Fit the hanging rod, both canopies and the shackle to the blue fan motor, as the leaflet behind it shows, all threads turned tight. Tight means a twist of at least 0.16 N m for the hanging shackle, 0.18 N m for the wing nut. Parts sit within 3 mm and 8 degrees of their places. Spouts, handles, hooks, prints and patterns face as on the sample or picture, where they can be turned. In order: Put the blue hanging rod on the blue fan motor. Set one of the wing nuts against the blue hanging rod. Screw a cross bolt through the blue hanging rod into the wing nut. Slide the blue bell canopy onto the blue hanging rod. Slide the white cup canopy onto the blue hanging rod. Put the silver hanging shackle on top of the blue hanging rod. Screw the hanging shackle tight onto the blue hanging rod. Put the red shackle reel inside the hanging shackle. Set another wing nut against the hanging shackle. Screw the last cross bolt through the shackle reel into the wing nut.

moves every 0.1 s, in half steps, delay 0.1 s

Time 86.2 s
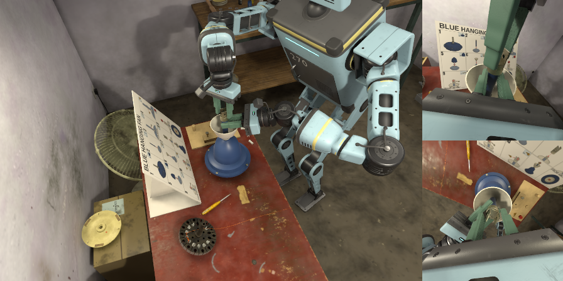C548 R493677437501600499414501550036e494636513 L491685437403520511511500599021e605679384

R500500500502386500500
R500500500502388500500
R500500500500388500500
R500500500500386500500
R500498500500386502500
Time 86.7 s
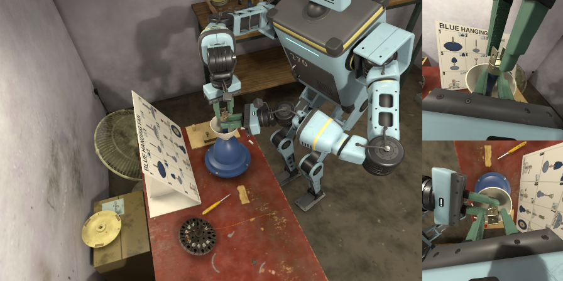C548 R493677437501600500413501450036e494637512 L491685437403520511511500599021e605679384

R500498498500386502500
R500500500500386500500
R500500500500390500500
R500500500500404500500
R500500500500424500500
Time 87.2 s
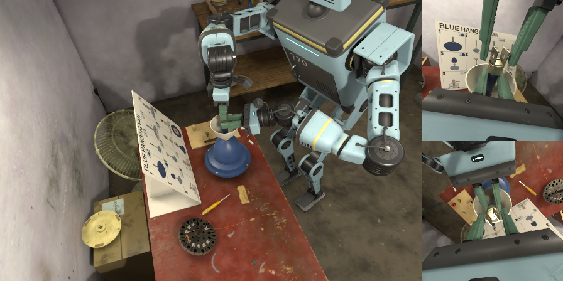C548 R493677437501600499498499400036e494638512 L491685437403520511511500599021e605679384

R500500500500456500500
R500500500500484500500
hold
hold
R500500500500500500464
hold
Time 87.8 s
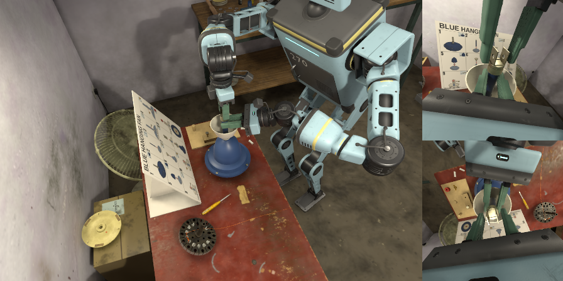C548 R493677436501600499525499403036e494638512 L491685437403520511511500599021e605679384

hold
hold
R500500500500506500500
R500500500500528500500
R500500500500556500500
